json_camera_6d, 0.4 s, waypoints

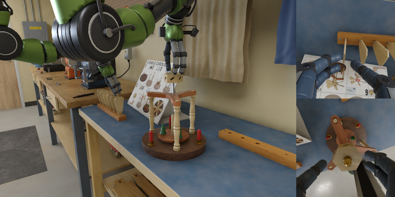R 84 -103 730, 3 97 24, 26 23 -94, 72, tips 0 -45 146, 12 44 147, -12 44 146. L -158 -36 1043, 31 85 42, -53 -22 82, 17, tips 0 18 146, 12 -17 146, -12 -17 146. Base. Camera 361, -3 -97 -24
{"right": {"position": [0.084, -0.103, 0.730], "rotation": [0.966, -0.089, 0.242, 0.256, 0.226, -0.940], "gripper": 0.072, "thumb": [0.000, -0.045, 0.146], "index": [0.012, 0.044, 0.147], "middle": [-0.012, 0.044, 0.146]}, "left": {"position": [-0.158, -0.036, 1.043], "rotation": [-0.792, 0.478, -0.381, -0.526, -0.216, 0.823], "gripper": 0.017, "thumb": [0.000, 0.018, 0.146], "index": [0.012, -0.017, 0.146], "middle": [-0.012, -0.017, 0.146]}, "base": [0.000, 0.000, 0.000]}

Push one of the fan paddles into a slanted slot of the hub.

{"right": {"position": [0.084, -0.103, 0.730], "rotation": [0.966, -0.090, 0.242, 0.256, 0.227, -0.940], "gripper": 0.073, "thumb": [0.000, -0.046, 0.146], "index": [0.012, 0.044, 0.147], "middle": [-0.012, 0.045, 0.146]}, "left": {"position": [-0.150, -0.026, 1.043], "rotation": [-0.793, 0.466, -0.393, -0.533, -0.217, 0.818], "gripper": 0.018, "thumb": [0.000, 0.018, 0.146], "index": [0.012, -0.017, 0.147], "middle": [-0.012, -0.017, 0.147]}, "base": [0.000, 0.000, 0.000]}
